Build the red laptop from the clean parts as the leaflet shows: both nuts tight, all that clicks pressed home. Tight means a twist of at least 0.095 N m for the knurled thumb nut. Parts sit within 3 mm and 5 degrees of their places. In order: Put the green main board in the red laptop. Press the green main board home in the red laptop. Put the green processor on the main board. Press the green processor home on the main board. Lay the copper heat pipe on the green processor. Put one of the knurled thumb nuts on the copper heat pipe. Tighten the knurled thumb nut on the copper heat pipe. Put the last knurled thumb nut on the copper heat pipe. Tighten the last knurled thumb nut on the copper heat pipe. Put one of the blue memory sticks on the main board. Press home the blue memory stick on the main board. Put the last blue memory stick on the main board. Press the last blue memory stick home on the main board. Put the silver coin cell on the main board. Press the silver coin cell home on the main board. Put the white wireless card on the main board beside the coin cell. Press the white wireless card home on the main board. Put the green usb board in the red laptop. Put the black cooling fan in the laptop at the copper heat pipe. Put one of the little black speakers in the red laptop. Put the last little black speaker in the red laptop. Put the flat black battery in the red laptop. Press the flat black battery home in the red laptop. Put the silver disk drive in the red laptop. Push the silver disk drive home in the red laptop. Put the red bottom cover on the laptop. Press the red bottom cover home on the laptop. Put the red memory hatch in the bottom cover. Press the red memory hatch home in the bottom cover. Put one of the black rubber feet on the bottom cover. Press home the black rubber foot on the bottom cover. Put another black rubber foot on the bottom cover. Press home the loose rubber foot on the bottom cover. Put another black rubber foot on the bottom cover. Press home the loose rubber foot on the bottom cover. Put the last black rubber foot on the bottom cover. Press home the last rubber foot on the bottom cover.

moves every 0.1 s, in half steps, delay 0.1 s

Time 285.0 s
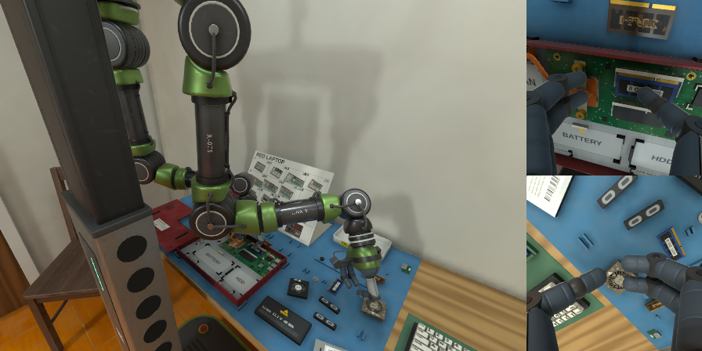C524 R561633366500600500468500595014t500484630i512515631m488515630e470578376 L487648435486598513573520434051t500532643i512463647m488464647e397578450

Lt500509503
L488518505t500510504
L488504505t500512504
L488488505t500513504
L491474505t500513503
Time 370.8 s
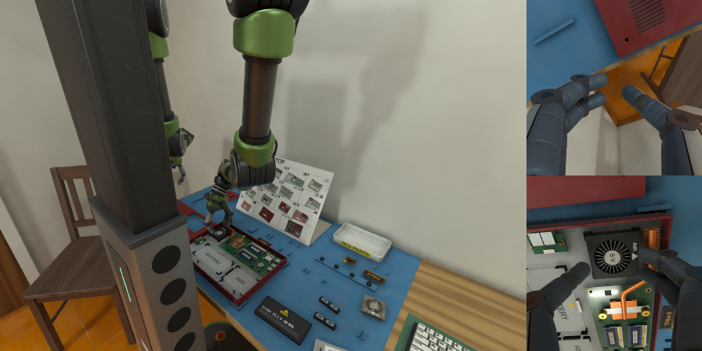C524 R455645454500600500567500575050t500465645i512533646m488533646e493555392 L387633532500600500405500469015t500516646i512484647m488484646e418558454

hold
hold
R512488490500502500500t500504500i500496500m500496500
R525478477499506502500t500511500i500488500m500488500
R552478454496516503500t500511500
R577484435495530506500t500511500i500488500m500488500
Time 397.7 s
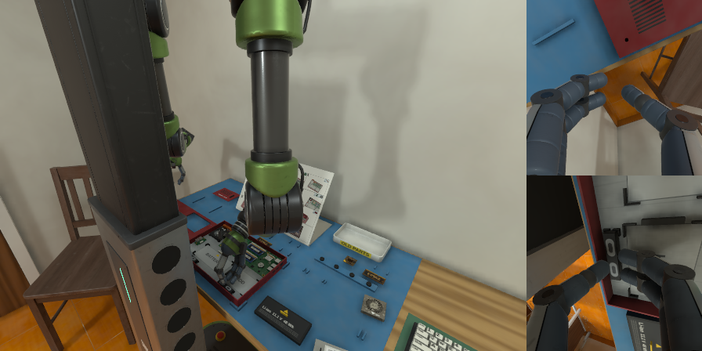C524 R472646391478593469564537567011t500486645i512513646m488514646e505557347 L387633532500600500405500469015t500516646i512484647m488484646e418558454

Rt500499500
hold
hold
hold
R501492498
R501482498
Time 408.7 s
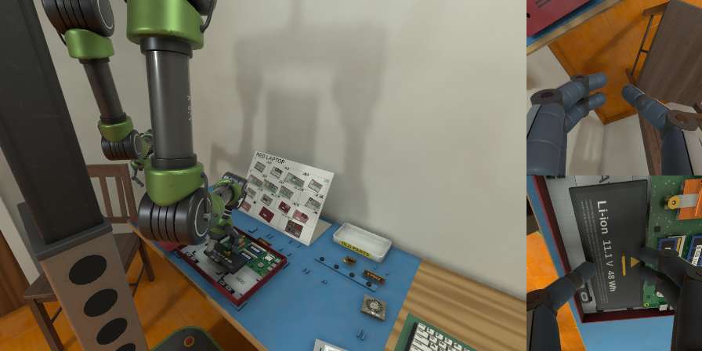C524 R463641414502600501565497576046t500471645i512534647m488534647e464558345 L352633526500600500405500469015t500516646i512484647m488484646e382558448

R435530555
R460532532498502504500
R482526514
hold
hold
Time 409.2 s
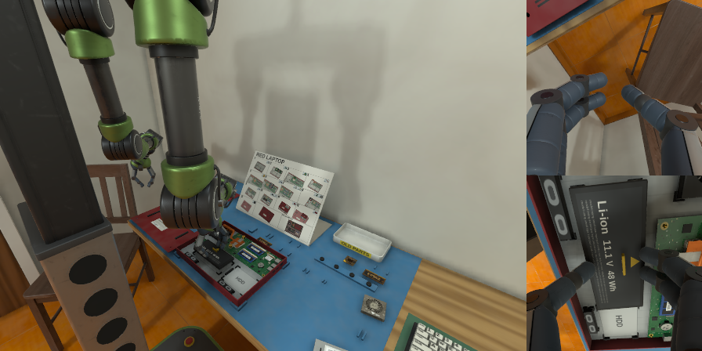C524 R455646421500600499566500575046t500471645i512534647m488534647e466559354 L352633526500600500405500469015t500516646i512484647m488484646e382558448

hold
hold
R497502496503500499500
R494504495504502496500
R495508493
R496508494
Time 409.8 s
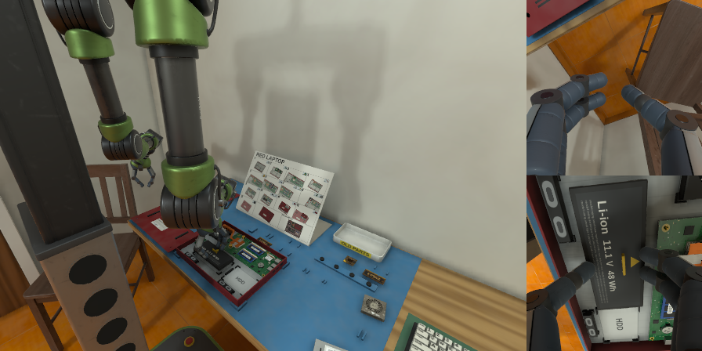C524 R454647421502600501567498574046t500471645i512534647m488534647e466559353 L352633526500600500405500469015t500516646i512484647m488484646e382558448

R500510496
R499510497
hold
R500504500
hold
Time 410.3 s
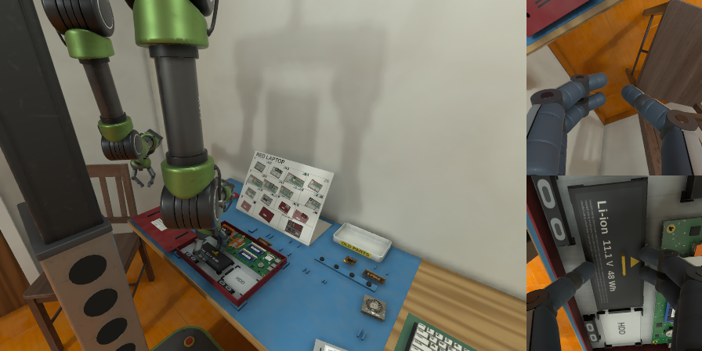C524 R454649420502600501567498574046t500471645i512534647m488534647e466559354 L352633526500600500405500469015t500516646i512484647m488484646e382558448

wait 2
R499500497t500518495i500485497m500485497
Rt500509498i500491498m500491498
Rt500497500i500498499m500498499
Rt500493501i500501500m500501500
Rt500492501
Rt500492501m500502500
Rt500493501
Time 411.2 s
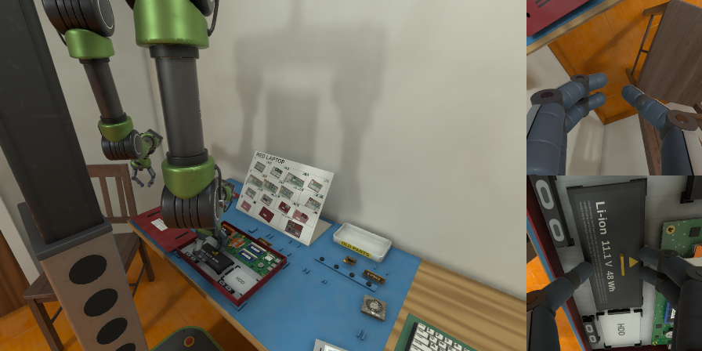C524 R454649421502600501567498574053t500464645i512535647m488535647e466559354 L352633526500600500405500469015t500516646i512484647m488484646e382558448

Rt500495500
R501496498t500499500
R503490499498500504500t500502500
R504488502t500509500i500495500m500495500
R504490502498500504500t500512500
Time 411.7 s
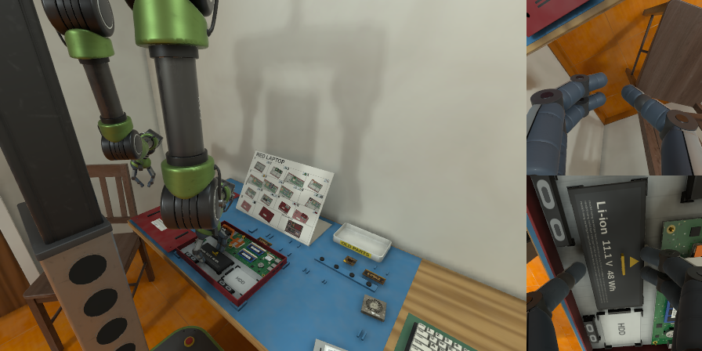C524 R454648421501600501567499574054t500463646i512534647m488535647e466559354 L352633526500600500405500469015t500516646i512484647m488484646e382558448

Rt500505500i500495500m500495500
R501498498t500505500i500495500m500495500
Ri500495500m500495500
Rt500505499i500497500m500497500
Rt500515496i500490498m500490498
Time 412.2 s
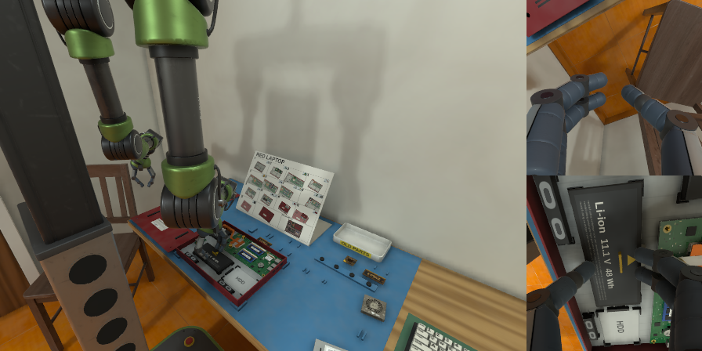C524 R454648421500600500567500574037t500473646i512527647m488527647e466559354 L352633526500600500405500469015t500516646i512484647m488484646e382558448

Rt500501500i500499500m500499500
R499502497t500496501
R499508497m500503501
R499512497
R499516497t500499500
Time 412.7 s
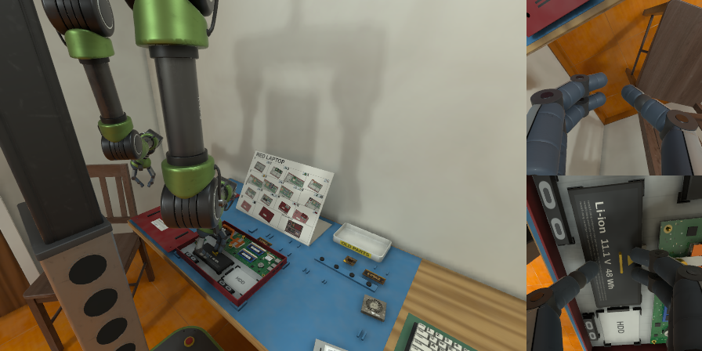C524 R454649421500600500567500574035t500473646i512525646m488526647e466559355 L352633526500600500405500469015t500516646i512484647m488484646e382558448

R501518498
R499524497
R499524497
hold
R499516497t500497501i500503501m500503501
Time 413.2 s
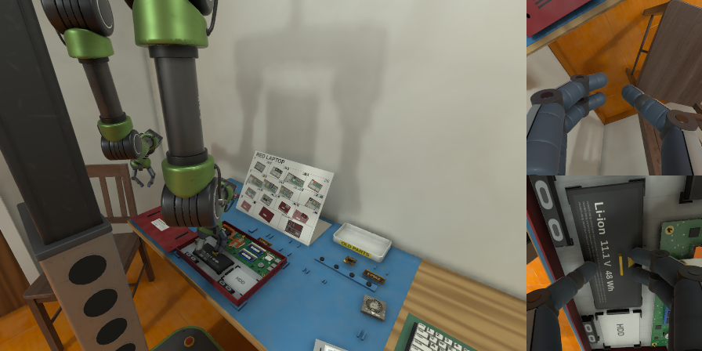C524 R454649421500600500567500574035t500473645i512526646m488526646e466559355 L352633525500600500405500469015t500516646i512484647m488484646e382558448

R499504497i500504501
R499490497m500504501
R499476497t500496501i500505501
R500470496t500497501i500503501m500503501
R500476496t500500501i500500501m500500501
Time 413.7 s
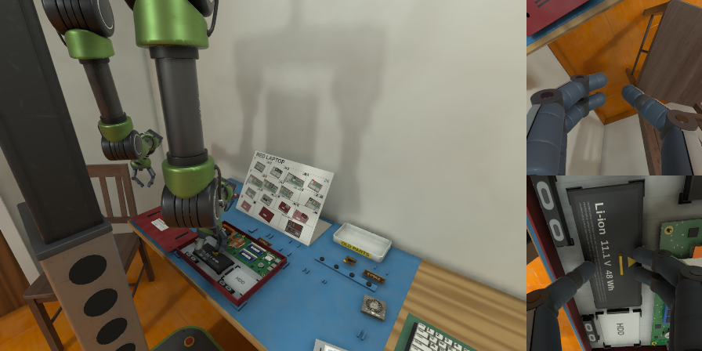C524 R454648421500600500567500574042t500470646i512529647m488529647e466559354 L352633526500600500405500469015t500516646i512484647m488484646e382558448

Rt500501500i500499500m500499500
hold
Ri500499499
hold
R502498496t500496500i500503500m500504500
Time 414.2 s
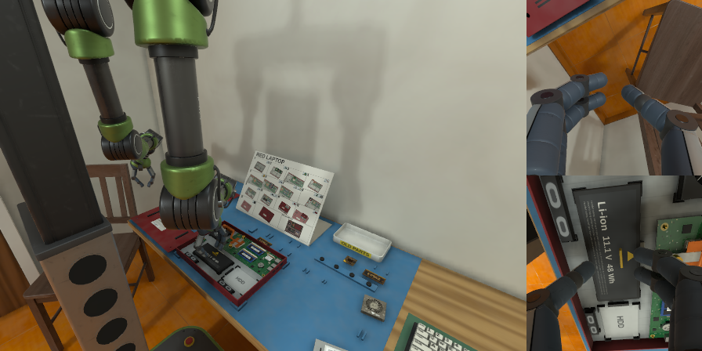C524 R454645421500600500567500574040t500471646i512528647m488528647e466559353 L352633526500600500405500469015t500516646i512484647m488484646e382558448

R514492485500502500500t500489500i500511500m500511500
R530486470500504500500
R556486445503502499500
R579492425504498496500
R596496409505494494500
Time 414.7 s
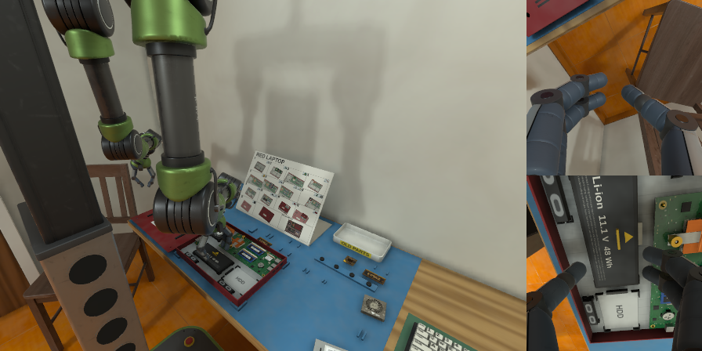C524 R462643414500600501568499574061t500460646i512539647m488539647e464558346 L352633526500600500405500469015t500516646i512484647m488484646e382558448

R607500406504492491500
R610500403504496491500
R612502404503500490500
R611502406501504494500
R613504406498506495500
